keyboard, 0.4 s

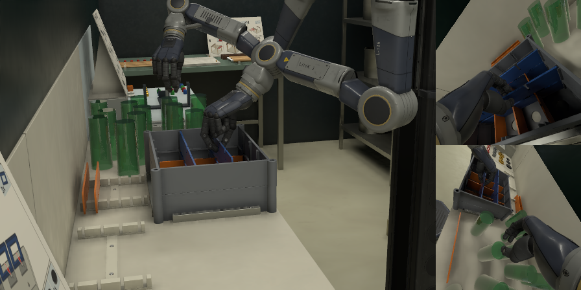R -130 283 1609, 0 100 0, -26 0 -97, 15, tips 15 32 124, 24 61 125, 6 62 125, -10 40 67, -22 39 60. L -11 375 1308, -9 99 -6, 97 10 22, 0, tips 15 -39 123, 23 -54 125, 6 -55 125, -10 -43 56, -22 -41 51. Base. Camera 475, -1 27 96, 100 3 0

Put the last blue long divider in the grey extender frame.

L> z9 thumb -1 8 1 index 1 -7 1 middle 0 -7 1
